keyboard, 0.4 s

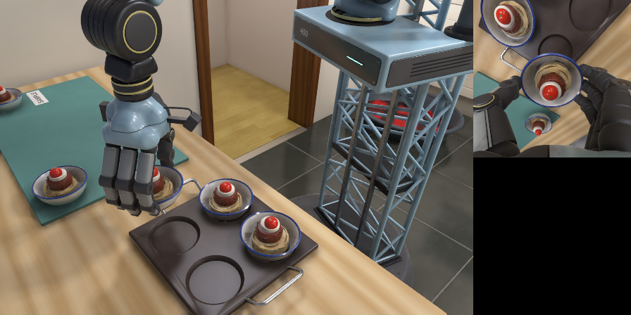R -157 435 526, 0 100 0, -28 0 -96, 105, tips 0 -67 176, 30 53 178, 0 62 178, -30 54 178. Base. Camera 552, 0 59 81, 100 1 0

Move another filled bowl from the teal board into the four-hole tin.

> d25 f5 s15 q4 x15
